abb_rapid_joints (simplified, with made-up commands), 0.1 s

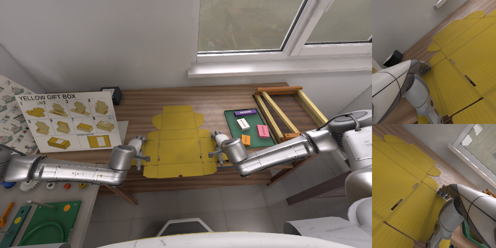R joints 51 55 -105 118 -1 -66 114, 504 -196 0, 2 0 -100, 100 -1 2, 104, tips 6 -30 124, 24 132 122, 6 133 122, -11 132 119. L joints 46 55 -99 117 -1 -66 108, 507 192 0, 2 0 -100, -100 1 -2, 104, tips 7 29 125, 25 -132 122, 7 -133 122, -11 -132 118. Torso joints 809. Base. Camera 130 -6 702, 63 -5 -78, -8 -100 0
T_ROB_R: MoveAbsJ [50.9,55.2,-105.4,118.0,-1.1,-65.7,113.7], v10, fine, tool0;
T_ROB_R: g_MoveTo 103.7;
T_ROB_R: Set_thumb [6.4,-29.6,124.0];
T_ROB_R: Set_index [24.5,131.7,122.1];
T_ROB_R: Set_middle [6.5,132.8,122.1];
T_ROB_R: Set_ring [-11.4,131.9,119.0];
T_ROB_L: MoveAbsJ [45.9,54.8,-98.7,117.5,-0.9,-65.9,107.9], v10, fine, tool0;
T_ROB_L: g_MoveTo 103.7;
T_ROB_L: Set_thumb [6.5,28.6,124.7];
T_ROB_L: Set_index [24.8,-132.3,122.1];
T_ROB_L: Set_middle [6.9,-133.5,122.1];
T_ROB_L: Set_ring [-11.3,-131.8,118.5];
Set_torso [809.0];
Set_base [0.0,0.0,0.0];

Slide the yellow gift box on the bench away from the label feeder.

T_ROB_R: MoveAbsJ [50.6,55.5,-105.7,118.9,-0.5,-65.8,113.5], v100, fine, tool0;
T_ROB_R: Set_thumb [6.1,-29.8,123.5];
T_ROB_R: Set_index [24.8,130.5,122.0];
T_ROB_R: Set_middle [6.5,125.8,125.1];
T_ROB_L: MoveAbsJ [45.6,54.8,-99.1,118.5,0.0,-66.8,107.9], v100, fine, tool0;
T_ROB_L: Set_thumb [6.5,29.8,124.1];
T_ROB_L: Set_index [24.9,-130.3,123.1];
T_ROB_L: Set_middle [6.9,-126.3,125.0];
T_ROB_L: Set_ring [-11.4,-131.8,118.5];
Set_torso [808.1];
Set_base [0.0,-0.1,0.0];
